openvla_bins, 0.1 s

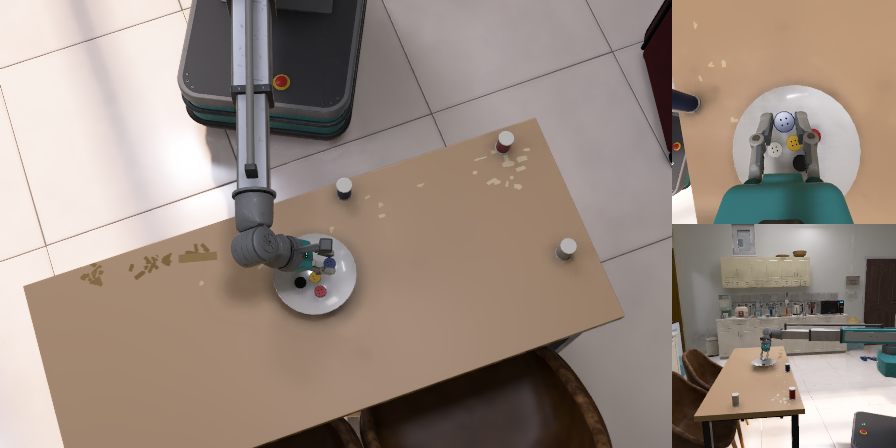R -15 76 1904, 69 17 70, 7 95 -30, 24. Camera 2656, -1 -31 -95

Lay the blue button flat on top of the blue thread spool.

128 121 128 128 135 136 70
